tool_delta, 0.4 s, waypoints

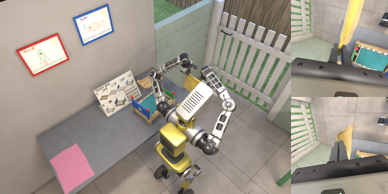R 403 1175 1128, 26 94 22, -56 33 -76, 2. L 274 1175 1281, 26 94 22, -72 34 -61, 11. Base. Camera 1606, -6 75 66, 100 7 0

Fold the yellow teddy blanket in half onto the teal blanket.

R499500500500500499501 L499501500500500500497 B505500567
